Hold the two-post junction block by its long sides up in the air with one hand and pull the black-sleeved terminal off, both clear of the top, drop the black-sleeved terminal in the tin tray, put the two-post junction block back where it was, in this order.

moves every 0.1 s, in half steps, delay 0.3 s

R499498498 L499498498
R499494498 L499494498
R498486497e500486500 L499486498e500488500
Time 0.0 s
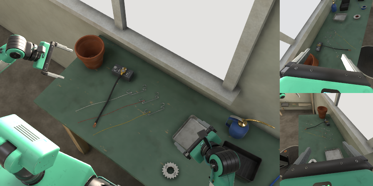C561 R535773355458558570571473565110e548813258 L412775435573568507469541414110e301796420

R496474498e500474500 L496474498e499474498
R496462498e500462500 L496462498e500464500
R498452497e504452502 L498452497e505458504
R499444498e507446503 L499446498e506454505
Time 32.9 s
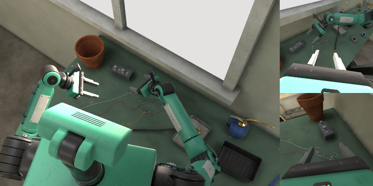C561 R486837449444560557572500570091e554810332 L444793412574567504505500400049e361812348

hold
hold
hold
hold
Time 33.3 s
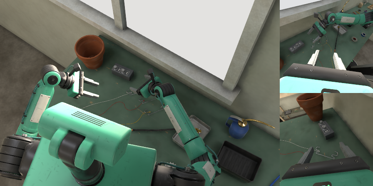C561 R486837449444560558572500570091e554810331 L444793412574567504505500400049e361812348

hold
hold
R502498499
hold
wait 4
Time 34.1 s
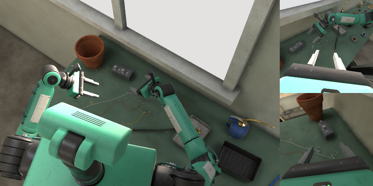C561 R486837449444560558572500570091e554810331 L444793412574567504505500400049e361812348

hold
R501498497
hold
hold
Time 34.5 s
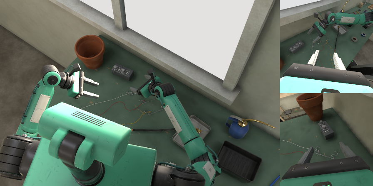C561 R486837449444560558572500570091e554810331 L444793412574567504505500400049e361812348

hold
hold
hold
hold
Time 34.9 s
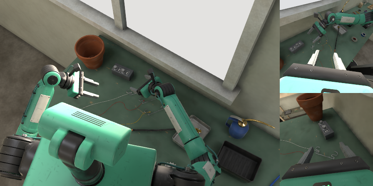C561 R486837449444560558572500570091e554810331 L444793412574567504505500400049e361812348

done
